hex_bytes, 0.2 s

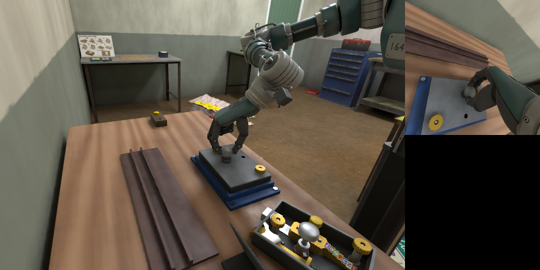R 75 281 486, 0 100 0, -100 0 5, 22, tips 15 28 124, 24 65 125, 6 65 125, -10 43 56, -22 42 51. Base. Camera 361, 2 45 89, 100 -4 0

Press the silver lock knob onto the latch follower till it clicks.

7FE803817800800800ED6800800800800800800800800800800800800800800800800800800
